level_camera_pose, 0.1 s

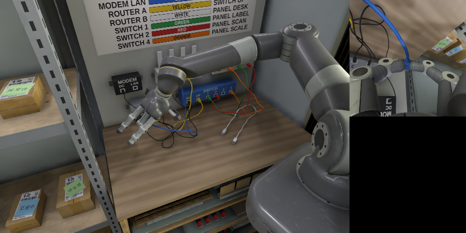R -129 535 687, -40 89 20, -61 -10 -79, 5, tips 0 -16 157, 30 126 156, 0 12 159, -30 126 156. Base. Camera 711, -2 59 81, 100 4 0
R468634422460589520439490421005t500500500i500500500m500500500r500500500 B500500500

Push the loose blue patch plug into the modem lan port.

R465631426464587534420490442000t500518488m500471479
